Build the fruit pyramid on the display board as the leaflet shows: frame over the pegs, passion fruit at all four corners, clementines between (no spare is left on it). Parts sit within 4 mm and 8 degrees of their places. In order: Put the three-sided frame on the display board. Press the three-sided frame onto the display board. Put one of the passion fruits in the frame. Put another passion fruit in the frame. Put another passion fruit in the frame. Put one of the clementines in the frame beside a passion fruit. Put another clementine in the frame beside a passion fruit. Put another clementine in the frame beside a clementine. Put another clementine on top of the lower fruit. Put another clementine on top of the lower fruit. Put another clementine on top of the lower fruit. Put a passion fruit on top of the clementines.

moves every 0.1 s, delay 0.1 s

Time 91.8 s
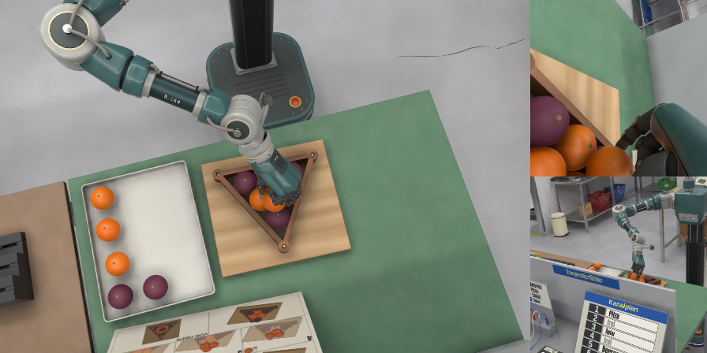C576 R503754298482590461591500458030t515517624i515578625m507545563r490543556l478542551e417686355

Rt500499500i500501500
Rt500498500i500502500
hold
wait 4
R500494502t500495500i500504500m500499503r500499502l500499501
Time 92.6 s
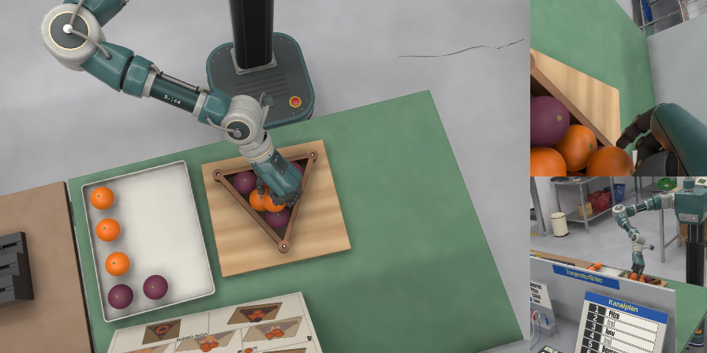C576 R503754298482590461591500458034t515514624i515580625m507545563r490543556l478542551e417686355

R500485502m500499506r500496504l501498505
R493474500m500500506r500499505l500499503e492484503
R479467498m500500506r500499503l501498503e482477509
R463469496500501500500m500500505r500501504l501498503
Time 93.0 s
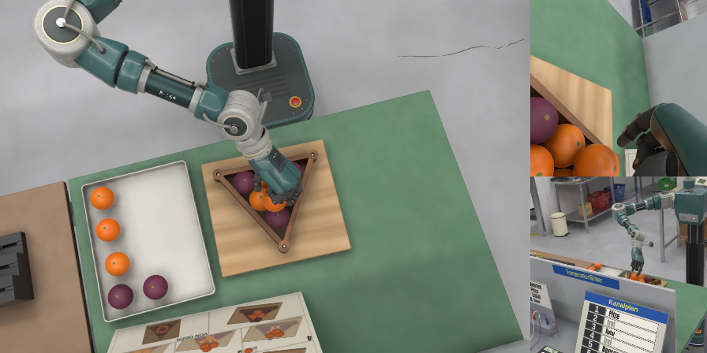C576 R500745298482590461591500458040t515509624i515584625m507544570r490541561l478540555e413680357

R452477494500502500500
R446486492500504500500m500500502r500501503l500500502
R444492492500506500500r500500502l500500502
R444495492500508500500
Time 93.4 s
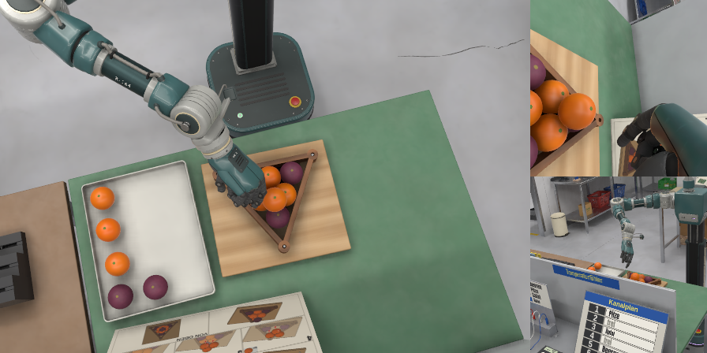C576 R478738295480590462588500453040t515509624i515584625m507544574r490542564l479539558e400676367

R444497492500508500500r500499501l500500501
R444498492500508501500r500499501e478497524
R444499492500507501500e480496523
R444499492500507500500
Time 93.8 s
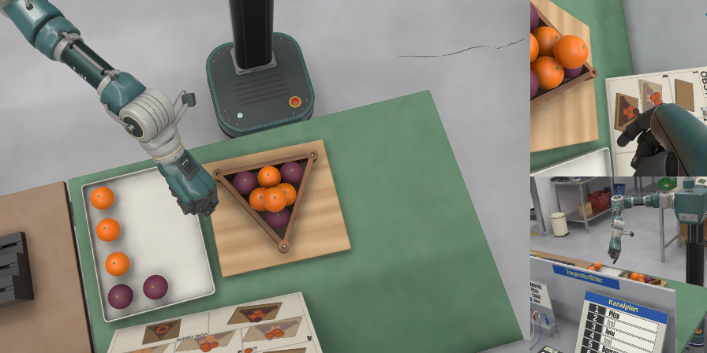C576 R454737291476590464583500444040t515509624i515584625m507544574r490540566l478539559e390675378

R444501492499507500500
R444503492499508501500
R444504491499508501500
R445507492500507500500
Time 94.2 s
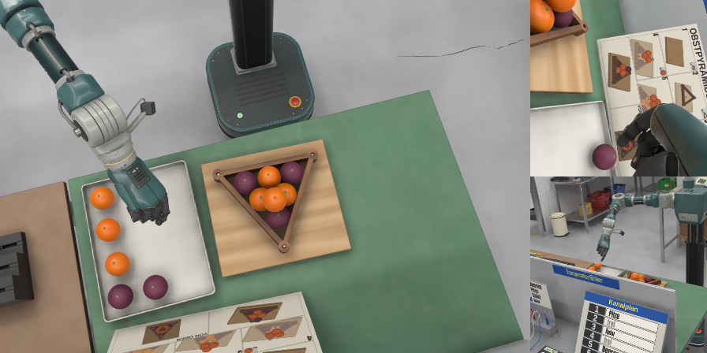C576 R431738288472590466576500436040t515509624i515584625m507544574r490540566l478539559e385676386

R446512492500504500500
R453521493500502500500
R466534495
R481539498e504505492
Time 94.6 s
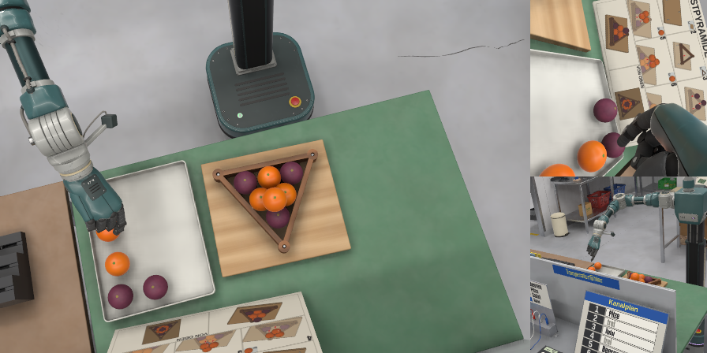C576 R411747285471590468574500433040t515509624i515584625m507544574r490540566l478539559e383678389

R493535500
R500522501
hold
R501501502499501500500
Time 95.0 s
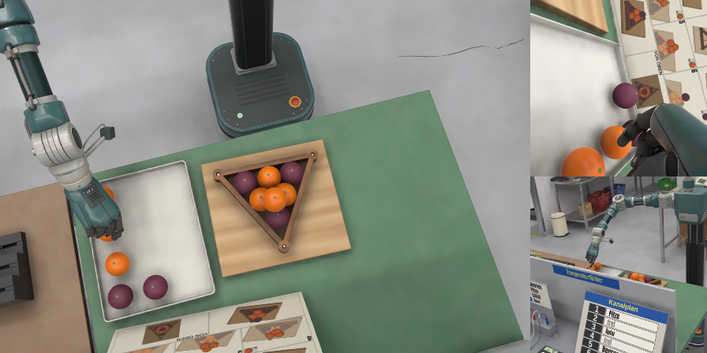C576 R409758285471590468574500433040t515509624i515584625m507544574r490540566l478539559e385680386

hold
hold
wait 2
R502499502
R503498502
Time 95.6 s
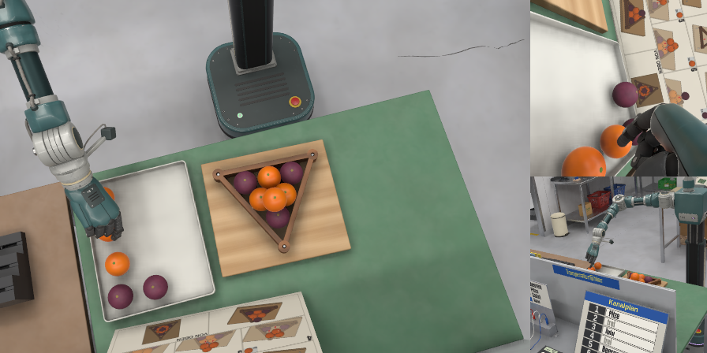C576 R409758285471590468573500432040t515509624i515584625m507544574r490540566l478539559e385680387

hold
hold
hold
R501510502
R501521502
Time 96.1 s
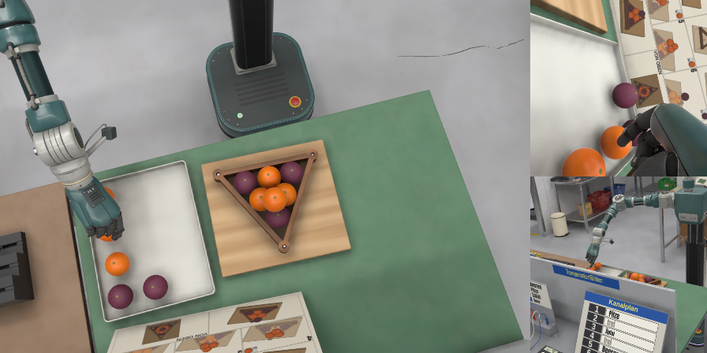C576 R409758285471590468573499432040t515509624i515584625m507544574r490540566l478539559e385680386

R501525502
R501520502
R501511502
hold
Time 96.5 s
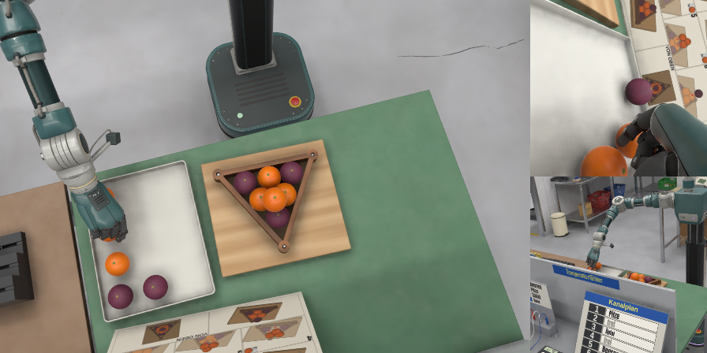C576 R409767285471590468574500432040t515509624i515584625m507544574r490540566l478539559e386682384

R502499502
Rt500503500i500497500
Rt500509500i500491500
Rt500512500i500488500
Rt500511500i500489500
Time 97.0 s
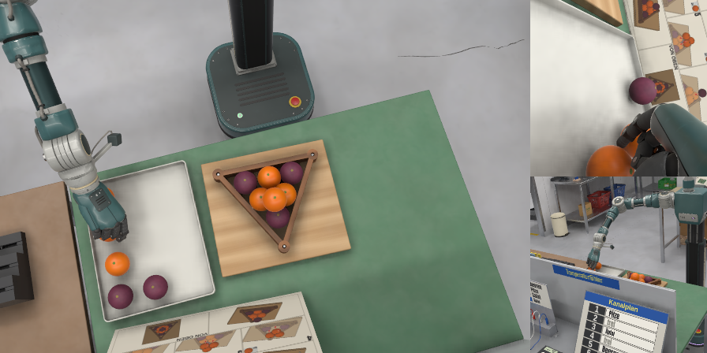C576 R409768285471590468574500432032t515514624i515578625m507544574r490540566l478539559e387682384

Rt499500500i500498500
Rt500504499i501494499m500500499r500500499l501501499
Rt501509498i501490498m500500497r500500497l501501497
Rt501511498i501490498
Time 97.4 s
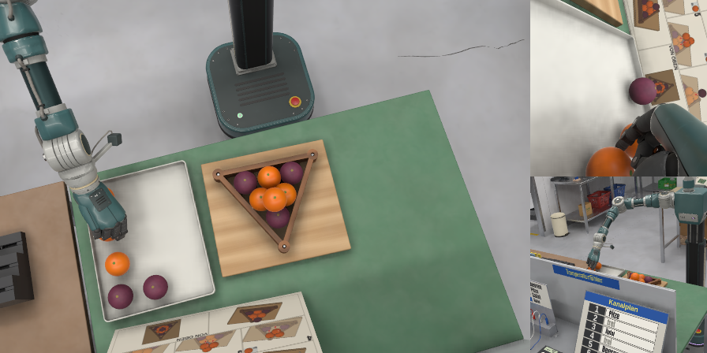C576 R409768285471590468574500432030t515515624i515576625m507544573r490540565l479539559e387682384

Rt501513498i501488498m500500497r500500497l501500497
Rm500500497r500500497
Rt501512499m500500497l500500498
Rm500500497r500500497l500500498
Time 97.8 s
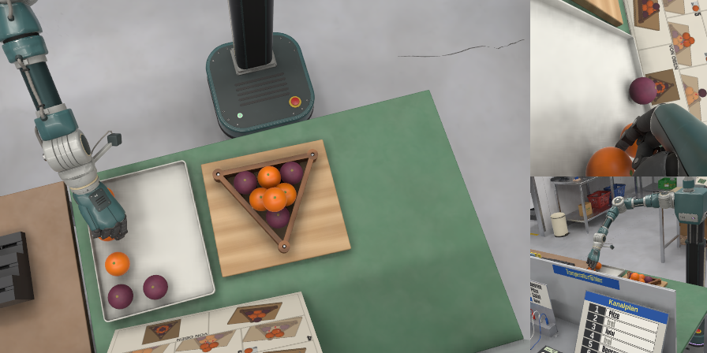C576 R409768285471590468574500432029t515516624i515576625m507544569r490540561l479539555e387682384

hold
Rm500500497r500501497l500501498
R502497502
R502489502m500500497l500501498
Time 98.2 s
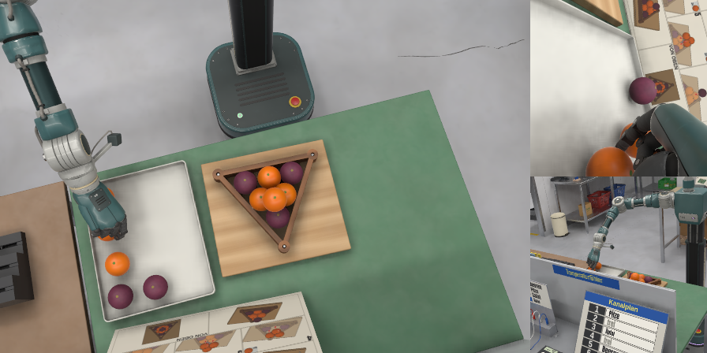C576 R409768285471590468574500432029t515516624i515576625m507544566r490541558l479540553e387682384

R502478502m500501498r499501499l500501499
R502462502
R504451503
R515449506r500501499
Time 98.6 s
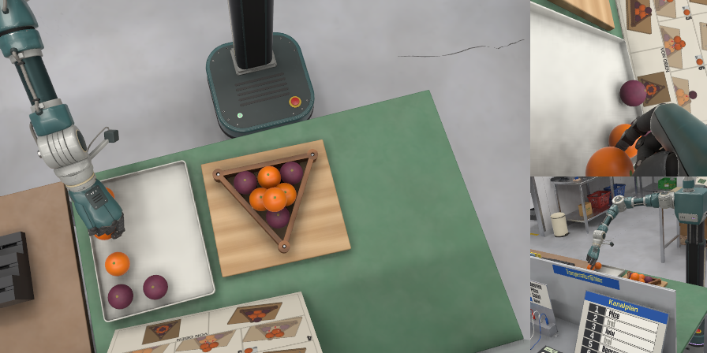C576 R409757285471590467573499432029t515516624i515576625m507545563r490542557l478541551e384679388

R528457510501499500500
R541469513501495501500
R548480515501491501500
R553488516500486500500e503496493
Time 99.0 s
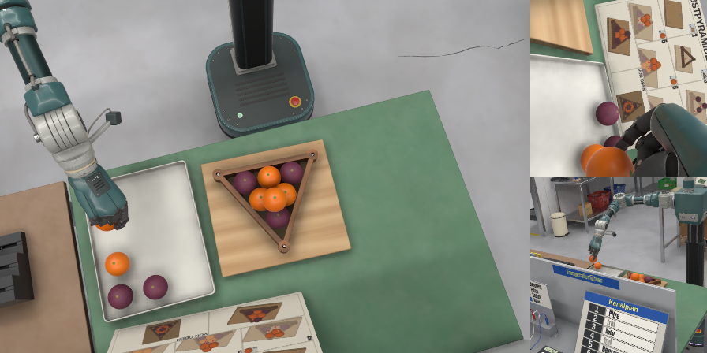C576 R421742288471590467576500435029t515516624i515576625m507545563r490542556l478541551e383677390

R554492517500483499500e504496491
R554495518500482500500e505497489
R554498518501483500500e508499486
R554498517501483500500
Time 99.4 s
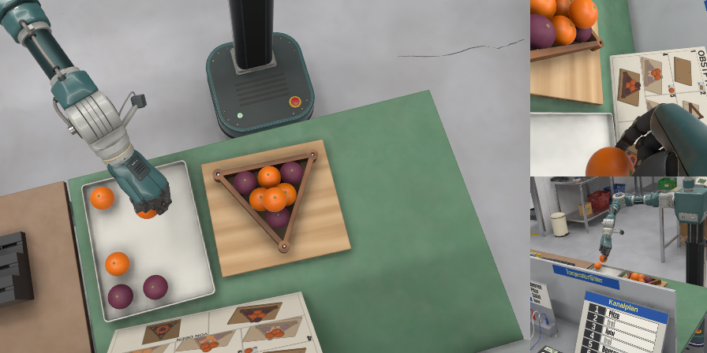C576 R443739294480590461589500454029t515516624i515576625m507545563r490542556l478541551e385676385

R554499517501483499500
R553500517501482499500
R551500516500481500500
R549501516500481500500e517501478
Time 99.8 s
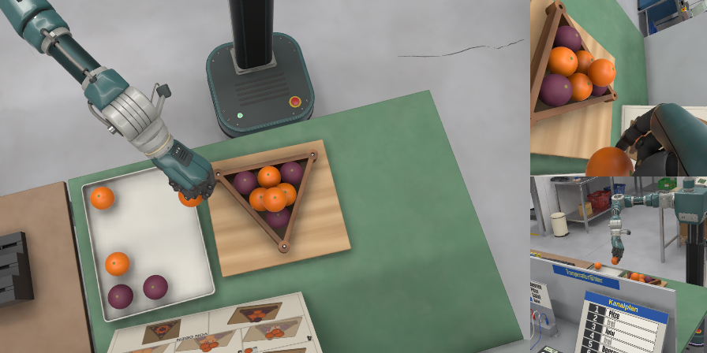C576 R465739300490591459597500478029t515516624i515576625m507545563r490542556l478541551e391676377

R548502516501482500500e518499478
R549504515501488499500
R549507515
R540510513500499500500
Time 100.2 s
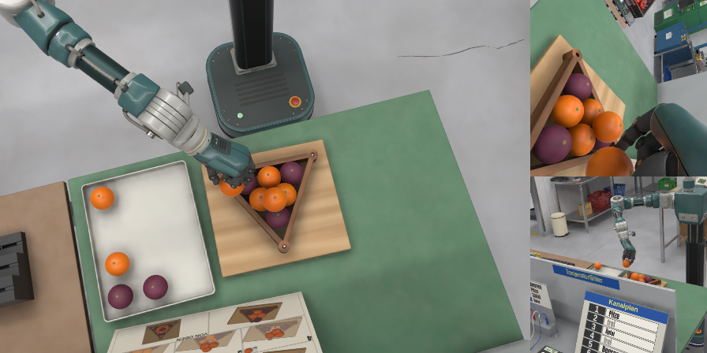C576 R485741305500591459600500498029t515516624i515576625m507545563r490542556l478541551e399676368

R526511509
R512508505
hold
hold
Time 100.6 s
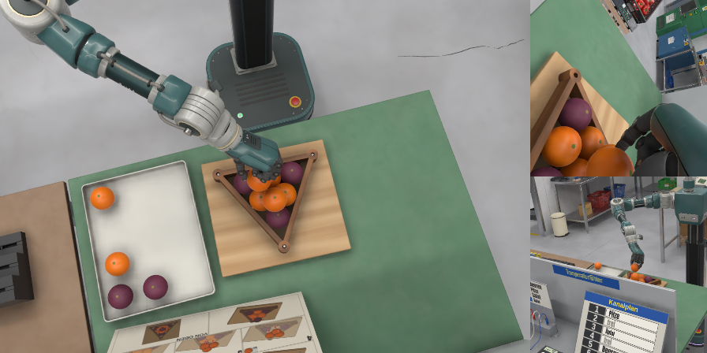C576 R495745308499591459600500499029t515516624i515576625m507545563r490542556l478541551e403678364

hold
hold
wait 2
R500499501
hold
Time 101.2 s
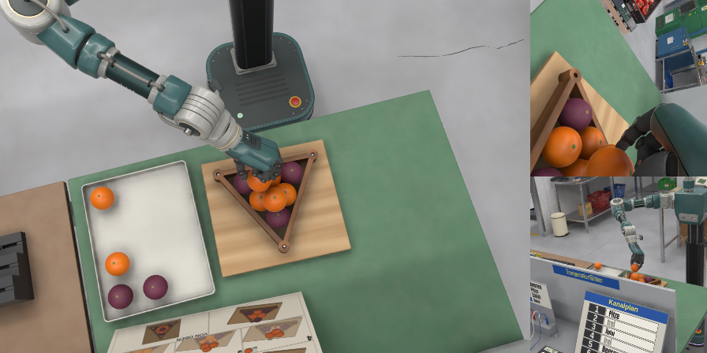C576 R495745308500591459600500499029t515516624i515576625m507545563r490542556l478541551e403678364

hold
Rt500512498
hold
R501503502
R500509503
R500516504
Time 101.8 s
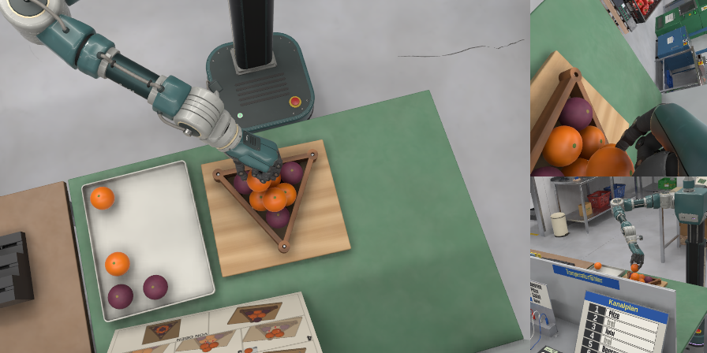C576 R494746308500591459600500499029t515516624i515576625m507545563r490542556l478541551e403678364

R500519504
R501517503
R501513502
R501507501e501500499
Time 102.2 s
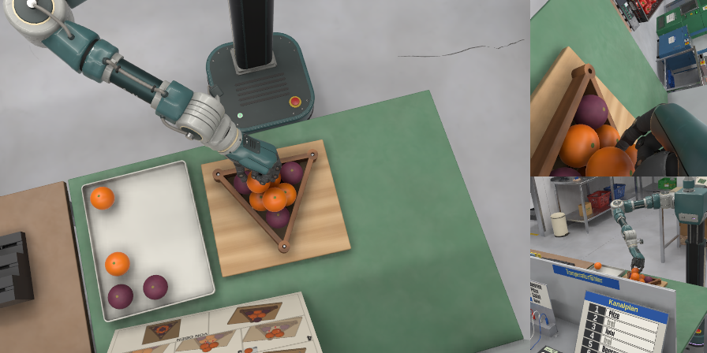C576 R494753308500591459600500499029t515516624i515576625m507545563r490542556l478541551e404681364

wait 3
Rt500506499i501494499
Rt501500500i500499500
R501500502t500499500i500501500
Rt500499500i500502500
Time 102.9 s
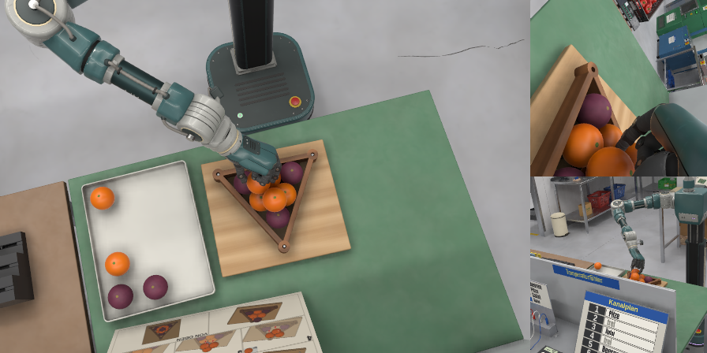C576 R494754308500591459600500499032t515514624i515577625m507545563r490542556l478541551e404681364

Rt500499500i500502500
Rt500499500i500502500
R501500501t500499500
hold
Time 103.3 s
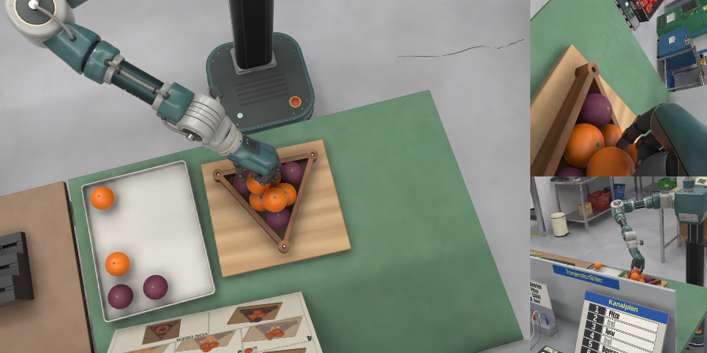C576 R494754308500591459600500499035t515513624i515579625m507545563r490542556l478541551e404681364

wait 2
R501494502
R501485502
R494475498t500496500i500504500m500499503r500499502l500499502
R483467492i500505500m500499507r500497503l501497503
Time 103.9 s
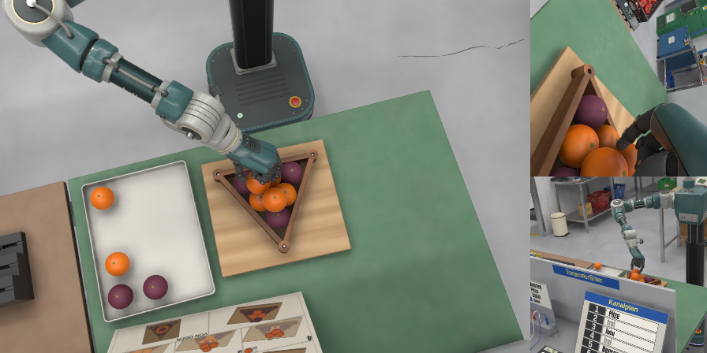C576 R493749308500591459600500499036t515512624i515580625m507545564r490542557l478541552e403679365

R471469486499502500500t500497500m500498507r500498506l501498505
R463476480499505499500m500500506r500499504
R460486478499510498500m500500504l500500503e483494516
R462492478499515498500r500500502e486495514
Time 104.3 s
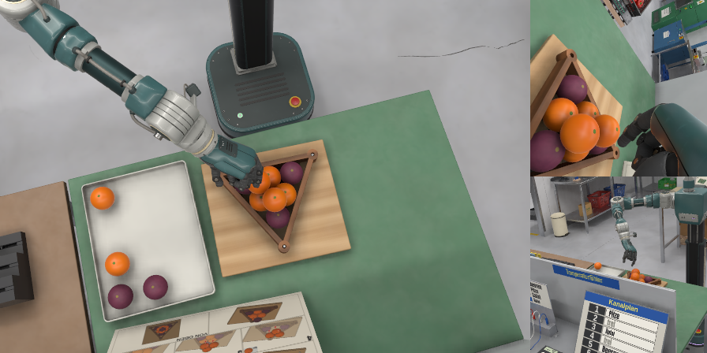C576 R479739300498591458600498492040t515509624i514584625m507543572r490540562l479539557e396676371

R464495480499519498500m500500502r500500502l500500502
R464497481499520498500r500500502
R462497479498520497500r500500502l501500502
R460499478498519497500r500500502
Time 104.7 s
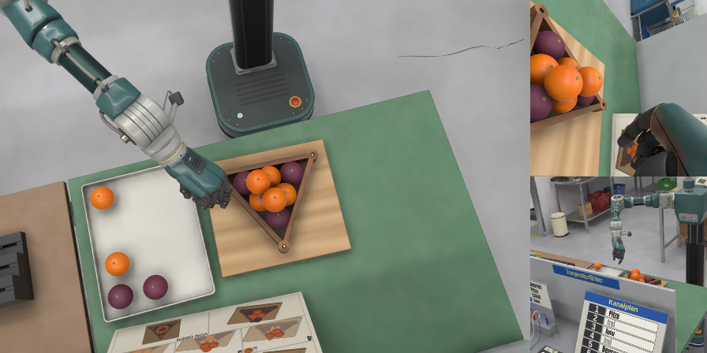C576 R463738292490590458594494465040t515509624i514584625m507543574r490540565l479539559e391676376

R458499477498519498500l500500501
R458499477498519498500
R459500477498520498500
R461501478498520498500
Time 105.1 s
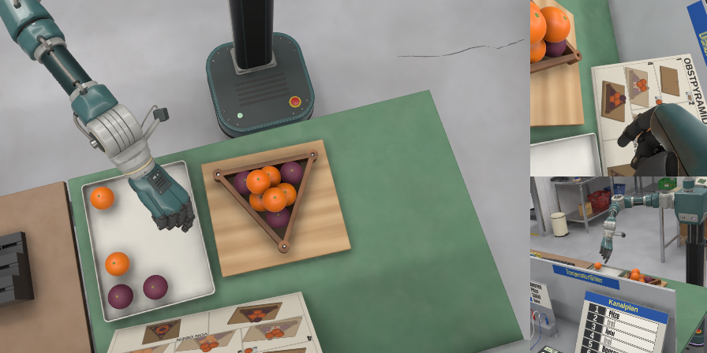C576 R445738282482590460581490441040t515509624i514584625m507543574r490540566l478539560e389677379

R462502478498519498500e500500500
R462503479498519498500e502499497
R461507478498517498500
R459511477498512498500
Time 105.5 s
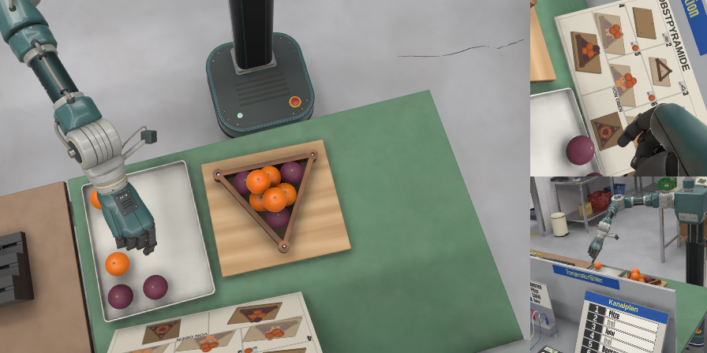C576 R428740273475590464562486423040t515509624i514584625m507543574r490540566l478539560e390677379

R462521479499507499500
R471534485499503500500
R484539492
R494534498
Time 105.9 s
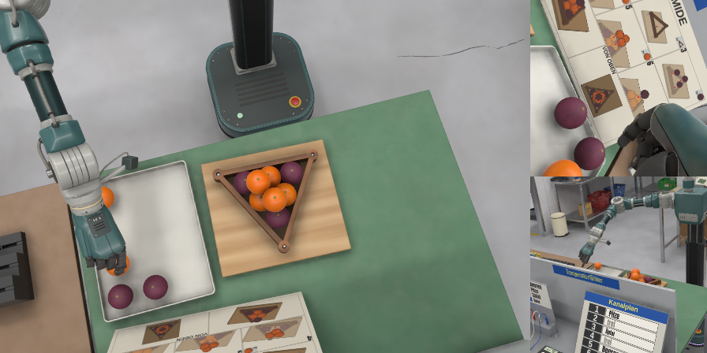C576 R415752266473590465557485419040t515509624i514584625m507543574r490540566l478539560e393681375

R501521501
R502509502
R502501502
hold
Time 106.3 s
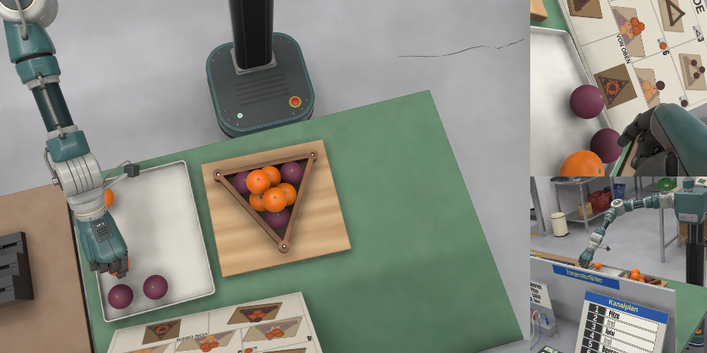C576 R415758266473589464557485419040t515509624i514584625m507543574r490540566l478539560e394683374

hold
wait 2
R503499503
hold
hold
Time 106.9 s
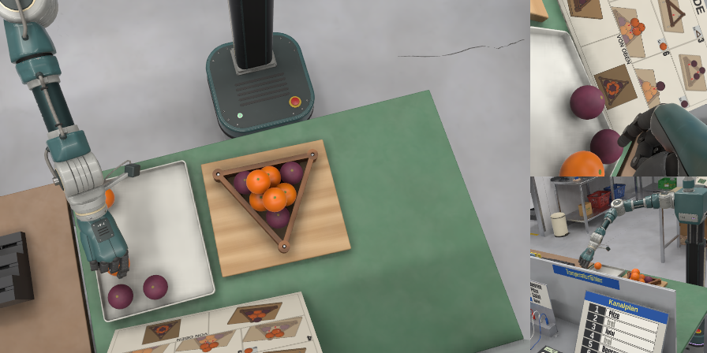C576 R416758266473589464557485420040t515509624i514584625m507543574r490540566l478539560e394683374

hold
R501510502
R501521502
R502525502
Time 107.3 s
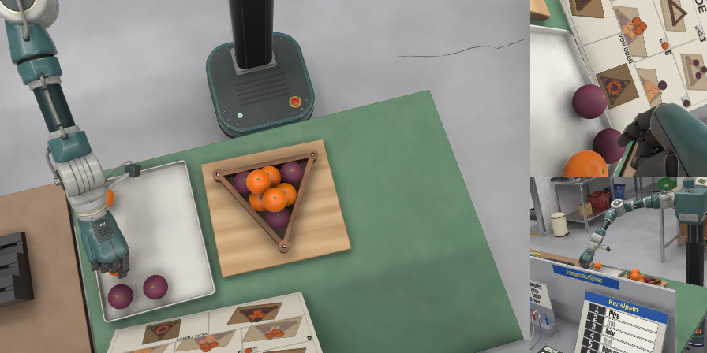C576 R415762266473590464557485419040t515509624i514584625m507543574r490540566l478539560e395685373

R501520502
R502511503
hold
hold
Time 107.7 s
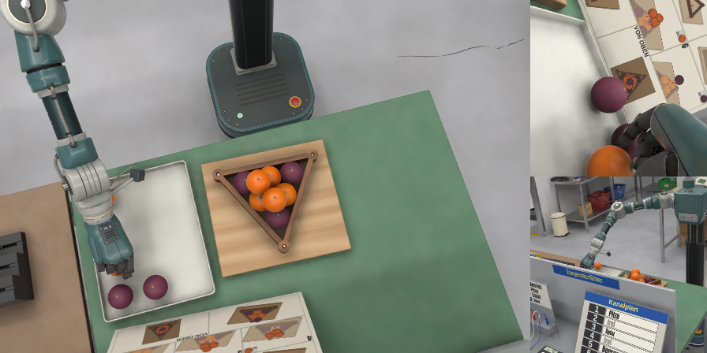C576 R415768266473589464558485420040t515509624i514584625m507543574r490540566l478539560e397688372

Rt500503500i500497500
Rt500509500i500491500
Rt500512500i500487500
Rt500511500i500489500
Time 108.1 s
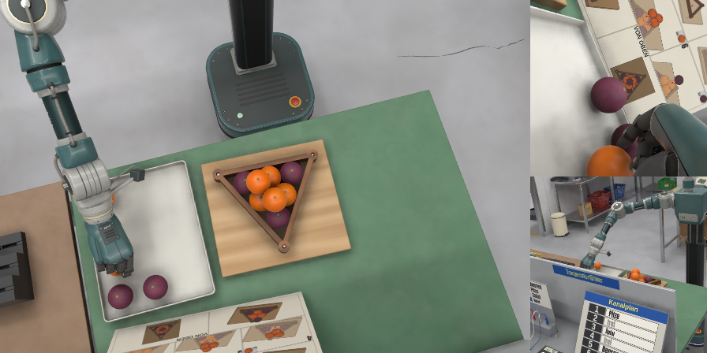C576 R415768266473589464558485420030t515515624i514577625m507543574r490540566l478539560e397688372

Rt500499500i501499500
R501500502t501503499i502495499m500500499r500500499l501501499
R501500502t501508499i502491499m500500497r500500497l501500497
Rt501511499i501489499l501500497
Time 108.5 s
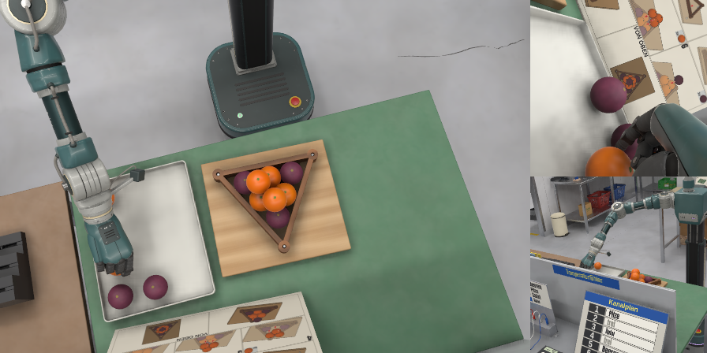C576 R415768266473589464558485420029t515515624i515576625m507543573r490540565l479539559e397688372

Rt501512498i501488498m500500497r500500497
Rt501512498i501488498m500500497r500500497l501500497
Rm500500497
Ri501488498m500500497r500500497l500500498
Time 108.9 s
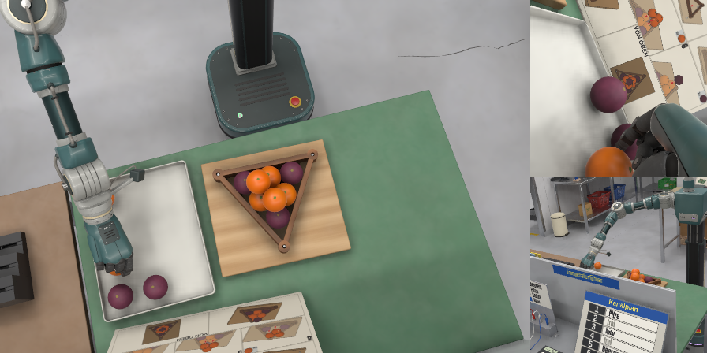C576 R415768266473589464558485420028t515516624i515575625m507544569r490540561l479539555e397688372

Rm500500497r500501497l500500498
hold
R502498503t501512499m500500497r500501498l500501498
R502490503e499492500
R502479502
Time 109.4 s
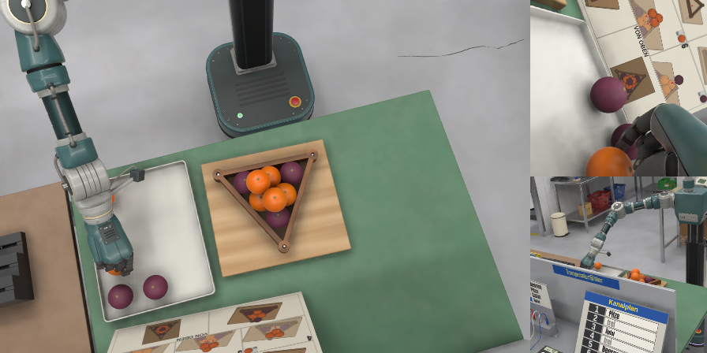C576 R415767266473590465558485420028t515516624i515575625m507544565r490541558l479540552e396687372

R502462502m500501498r499501499l500501499
R503451503
R504444504
R509447507m500501500r500502499l500501499
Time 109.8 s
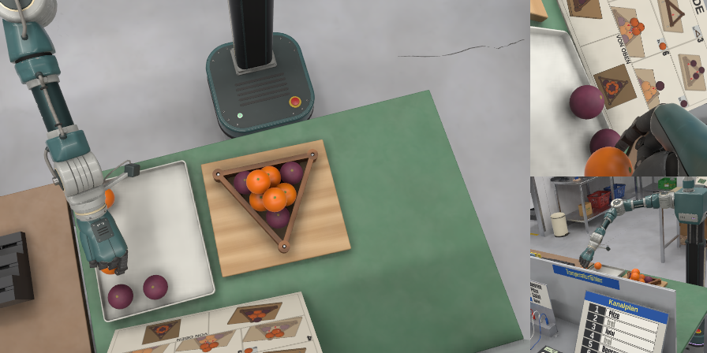C576 R415752266473589464557485419029t515516624i515575625m507545563r490541557l478541551e392680376

R522457513
R537469520500499500500
R546481524501497500500
R549488526501495500500
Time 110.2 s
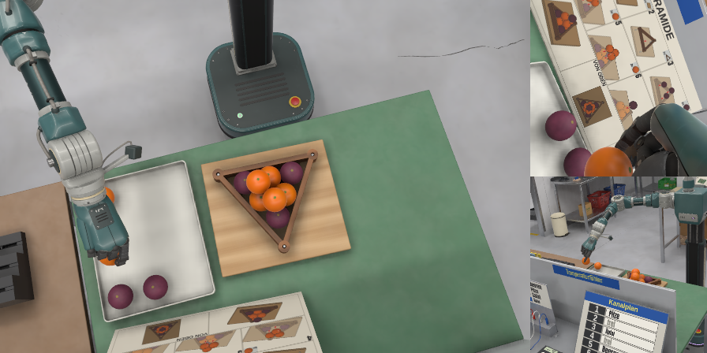C576 R426736271474589464558485420029t515516624i515575625m507545563r490543556l478542551e389677379

R550493526501494500500e501496497
R550495527501494500500
R550496527501494500500
R550498527501494500500
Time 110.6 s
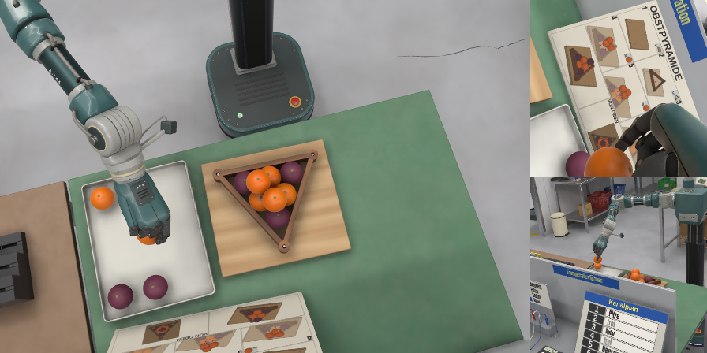C576 R446733281477590463564486425029t515516624i515575625m507545563r490543556l478542551e390676378

R549499527501493500500
R550500527501493499500
R549500527501493499500e512500486
R550500526501493500500e514499484
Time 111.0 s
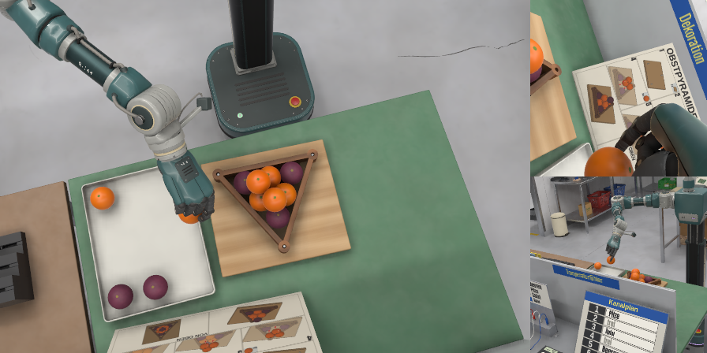C576 R466733291481590462571486431029t515516624i515575625m507545563r490543556l478542551e394677373

R549501526500493500500e516500483
R549503527500493500500
R549505527501493500500
R549508526501495500500
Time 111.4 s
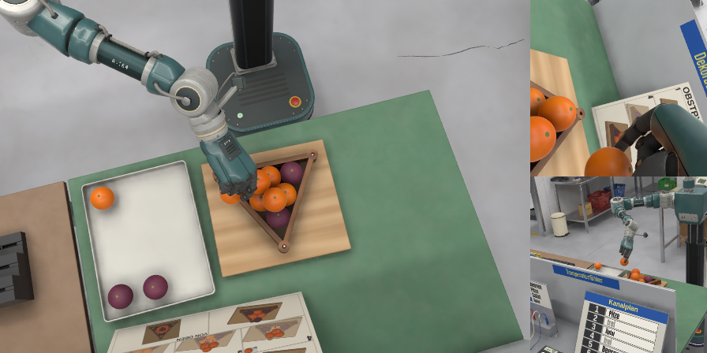C576 R487734301485591461577486438029t515516624i515575625m507545563r490543556l478542551e402678365

R547513524
R543518522500499500500e529514480
R530520517e523513486
R516519510e513511493
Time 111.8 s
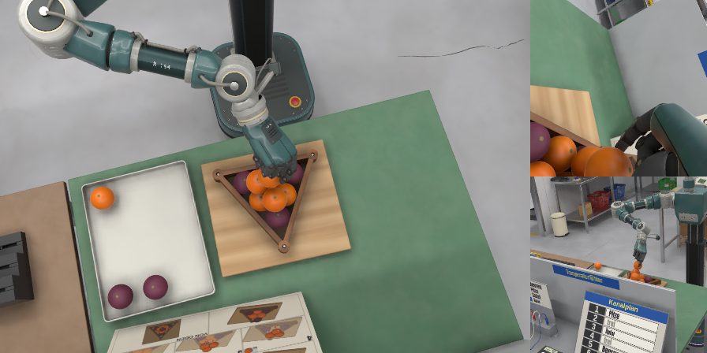C576 R505740310486591461580487441029t515516624i515575625m507545563r490543556l478542551e414683357

R506512504e504508498
R502504502e500503500
Re500500500
hold
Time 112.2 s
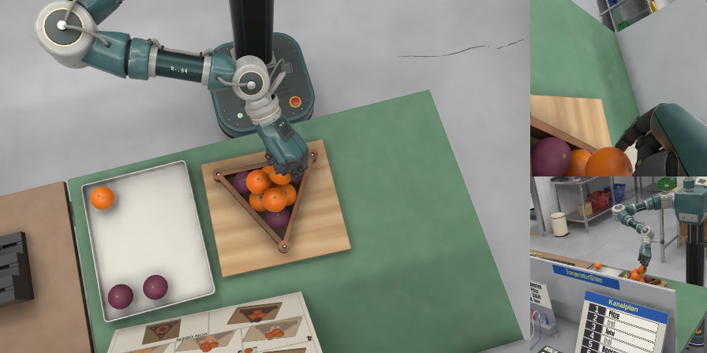C576 R507745311486591461580486441029t515516624i515575625m507545563r490543556l478542551e415685356

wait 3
R500499501
R499500500
hold
hold
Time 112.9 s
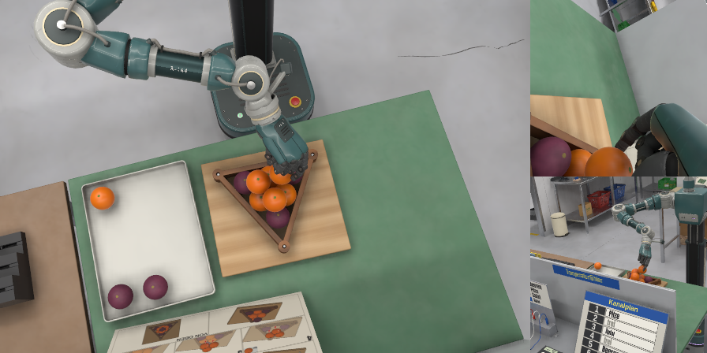C576 R507745311486591461579487441029t515516624i515575625m507545563r490543556l478542551e415685357

hold
R503505501
R504511500
R504515500
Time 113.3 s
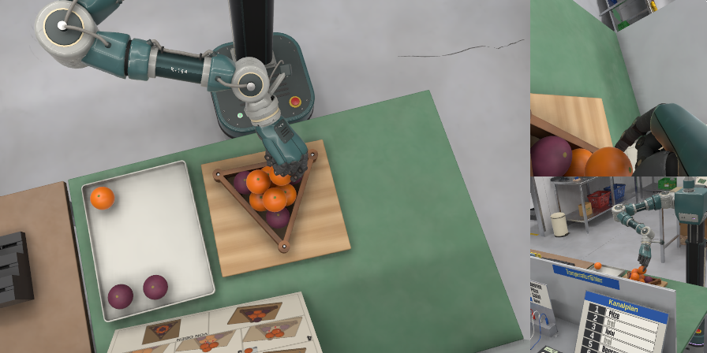C576 R508747311486591461580487441029t515516624i515575625m507545563r490543556l478542551e416686356

R503515500
R502512501
R501509502
R501504502
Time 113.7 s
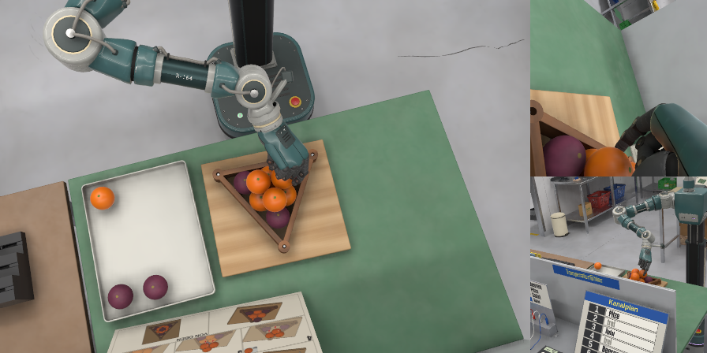C576 R508752310486591461580487441029t515516624i515575625m507545563r490543556l478542551e417689356

hold
hold
Rt501509499i501491499
Rt500503500i500497500
Rt500499500i500501500
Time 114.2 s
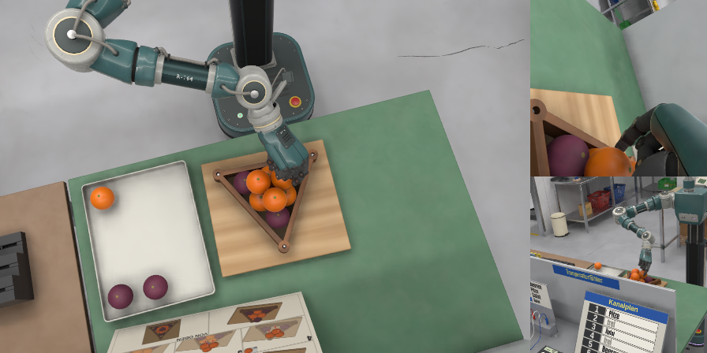C576 R508753311486591461580487441029t516516625i515576625m507545563r490543556l478542551e417690356

Rt500499500i500501500
R500500501t500498500i500502500
Rt500498500i500502500
Rt500498500i500502500
